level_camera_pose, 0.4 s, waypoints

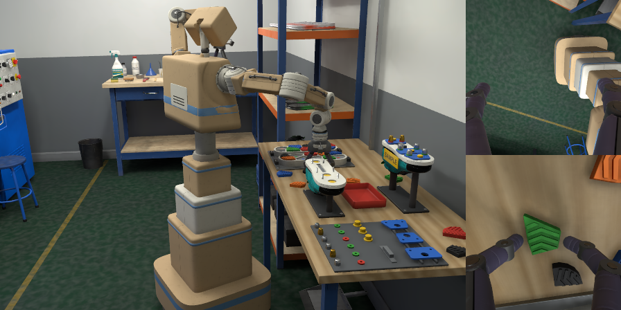R 336 623 1713, 0 100 0, -98 0 18, 48, tips 0 -33 146, 0 32 147. L -76 265 2490, 0 100 0, 49 0 -87, 126, tips 0 75 146, 0 -74 147. Base. Camera 649, -1 30 95, 100 2 0
R584656678500600500402500518048t500500500i500500500 L481566872500600500549500413126t500500500i500500500 B500500500

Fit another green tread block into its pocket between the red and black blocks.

R584658678500600500401500517024t500509498i500489498 L481566873500600500549500413126
